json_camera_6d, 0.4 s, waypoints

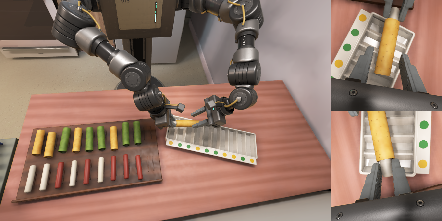R 29 49 703, 41 43 81, 4 87 -48, 18. L 122 40 690, -65 39 65, -4 -87 49, 41. Base. Camera 725, 10 -49 -87
{"right": {"position": [0.029, 0.049, 0.703], "rotation": [0.913, -0.229, -0.338, 0.041, 0.875, -0.482], "gripper": 0.018}, "left": {"position": [0.122, 0.040, 0.690], "rotation": [-0.757, -0.291, -0.585, -0.040, -0.873, 0.486], "gripper": 0.041}, "base": [0.000, 0.000, 0.000]}

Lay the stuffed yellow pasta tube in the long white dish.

{"right": {"position": [0.028, 0.049, 0.702], "rotation": [0.912, -0.229, -0.339, 0.040, 0.875, -0.482], "gripper": 0.015}, "left": {"position": [0.095, 0.053, 0.710], "rotation": [-0.757, -0.291, -0.585, -0.040, -0.873, 0.487], "gripper": 0.041}, "base": [0.000, 0.000, 0.000]}
